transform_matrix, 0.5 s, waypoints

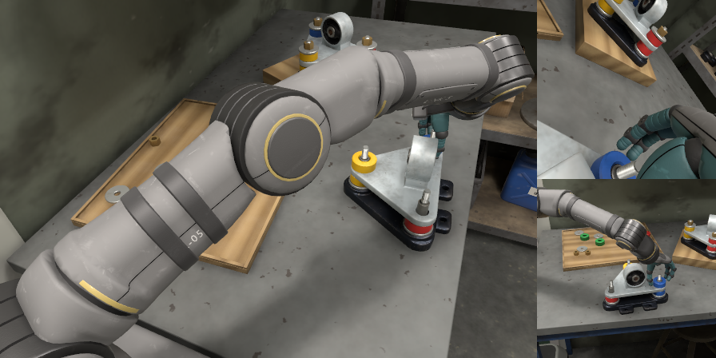R 629 -239 75, 1 0 -100, 92 38 1, 47, tips 13 9 104, 20 69 106, 5 69 105. Base. Camera 12 -246 516, 66 34 -67, 41 -91 -6
matrix: -0.382 0.924 0.011 0.629 0.924 0.382 -0.002 -0.239 -0.006 0.009 -1.000 0.075; gripper: 0.047; thumb: 0.013 0.009 0.104; index: 0.020 0.069 0.106; middle: 0.005 0.069 0.105
base: 0.000 0.000 0.000

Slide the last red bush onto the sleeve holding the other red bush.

matrix: -0.391 0.920 0.010 0.631 0.920 0.391 -0.002 -0.218 -0.006 0.008 -1.000 0.128; gripper: 0.051; thumb: 0.013 0.008 0.104; index: 0.020 0.071 0.106; middle: 0.005 0.071 0.105
